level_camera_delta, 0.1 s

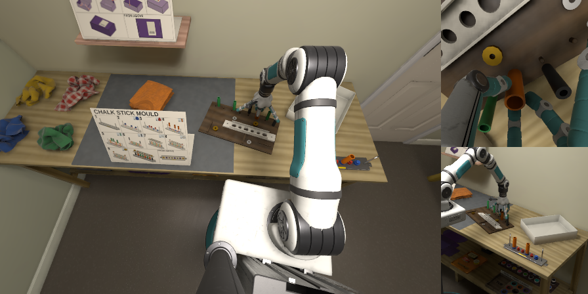R 216 824 619, 0 100 0, 32 0 95, 25, tips 0 -20 147, 113 -37 129, 12 17 147, -12 17 147, -113 -37 129. Base. Head 12 64. Camera 895, 0 90 44, 100 0 0

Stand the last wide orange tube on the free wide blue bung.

R500500500500500500482t500505500i500500500m496496500r503496500l500500500 E500500
